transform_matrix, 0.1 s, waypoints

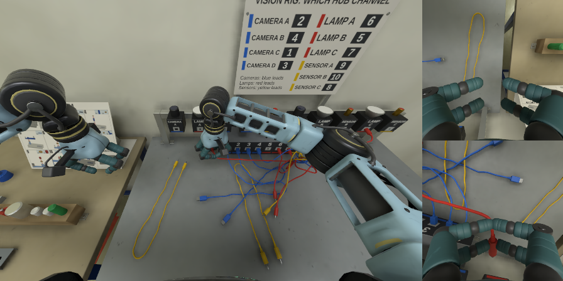R 451 -9 156, 0 0 -100, -34 94 0, 0, tips 19 -5 107, 19 5 107, -19 11 107, -19 -11 107. L 346 288 236, -1 0 -100, 0 100 0, 25, tips 19 21 109, 19 -21 109, -19 -21 109, -19 21 109. Base. Head 0 47. Camera 134 1 575, 68 0 -73, 0 -100 0
right matrix: -0.939 -0.344 0.004 0.451 -0.344 0.939 0.004 -0.009 -0.005 0.002 -1.000 0.156; gripper: 0.000; thumb: 0.019 -0.005 0.107; index: 0.019 0.005 0.107; middle: -0.019 0.011 0.107; ring: -0.019 -0.011 0.107
left matrix: -1.000 0.002 -0.007 0.346 0.002 1.000 -0.001 0.288 0.007 -0.001 -1.000 0.236; gripper: 0.025; thumb: 0.019 0.021 0.109; index: 0.019 -0.021 0.109; middle: -0.019 -0.021 0.109; ring: -0.019 0.021 0.109
base: 0.000 0.000 0.000
head: 0.000 0.815

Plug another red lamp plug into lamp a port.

right matrix: -0.954 -0.299 0.001 0.459 -0.299 0.954 0.002 0.001 -0.001 0.002 -1.000 0.156; thumb: 0.019 0.006 0.098; index: 0.019 -0.010 0.093; middle: -0.019 -0.005 0.093; ring: -0.019 0.006 0.093
left matrix: -1.000 0.003 -0.007 0.345 0.003 1.000 -0.001 0.288 0.007 -0.001 -1.000 0.236; ring: -0.019 0.020 0.109
head: 0.005 0.814
